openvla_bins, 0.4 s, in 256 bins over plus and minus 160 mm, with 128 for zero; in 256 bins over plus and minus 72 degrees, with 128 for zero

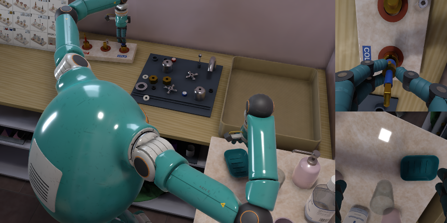R 244 147 1146, -2 68 73, -19 -72 67, 126, tips 0 -75 146, 12 74 147, -12 74 147. L -224 -366 1833, -3 70 72, 14 -71 69, 8, tips 0 13 144, 12 -13 146, -12 -12 146. Base. Camera 1187, 1 -68 -73

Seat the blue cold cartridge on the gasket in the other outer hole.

128 128 128 128 128 128 255 128 128 128 128 128 128 128 128 128 128 133 133 128 128 128 0 128 128 128 128 128 128 128 128 128 128 128 128
